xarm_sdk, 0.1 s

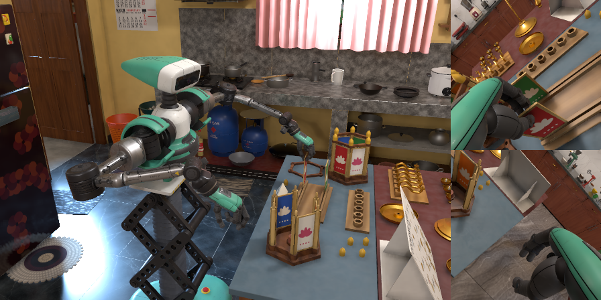R 396 -400 331, 0 0 -100, 96 26 0, 34, tips 15 22 124, 24 71 125, 6 72 125, -10 40 66, -21 39 60. L 513 461 182, 4 -1 -100, -99 10 -4, 0, tips 16 -43 123, 22 -58 124, 5 -57 123, -10 -40 66, -22 -39 59. Base. Camera 713 -1379 1031, -29 87 -40, 95 31 -2
right.set_servo_cartesian([396.3, -400.4, 331.2, -179.8, 0.1, 105.2])
right.set_gripper_position(301)
right.move_thumb(15.4, 22.2, 124.1)
right.move_index(23.6, 70.9, 125.3)
right.move_middle(6.2, 71.5, 125.4)
right.move_ring(-9.9, 40.1, 66.2)
right.move_little(-21.2, 39.1, 59.8)
left.set_servo_cartesian([512.6, 460.6, 182.4, -178.0, -0.2, -95.5])
left.set_gripper_position(0)
left.move_thumb(16.4, -43.0, 123.3)
left.move_index(21.9, -58.0, 124.4)
left.move_middle(4.7, -56.9, 123.1)
left.move_ring(-9.6, -40.3, 65.6)
left.move_little(-21.5, -39.1, 59.3)
base.move(0.0, 0.0, 0.0)

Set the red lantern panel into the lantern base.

right.set_servo_cartesian([396.5, -400.5, 331.0, -179.7, 0.1, 105.2])
right.set_gripper_position(307)
right.move_thumb(15.4, 22.1, 124.1)
right.move_index(23.6, 70.8, 125.3)
right.move_ring(-9.9, 40.0, 66.4)
right.move_little(-20.5, 39.0, 59.2)
left.set_servo_cartesian([513.5, 460.1, 185.3, -178.2, -0.3, -95.6])
left.move_thumb(16.4, -53.2, 119.5)
left.move_index(21.4, -52.8, 122.5)
left.move_middle(4.0, -53.1, 121.4)
left.move_ring(-9.6, -40.8, 65.9)
left.move_little(-21.3, -38.6, 59.1)
